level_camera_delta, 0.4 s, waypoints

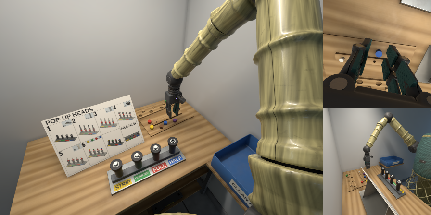R 65 565 656, 0 100 -1, -92 -1 -40, 34. Base. Camera 712, 0 63 78, 100 0 0

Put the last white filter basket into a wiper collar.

R552558635501514500500 B500500500
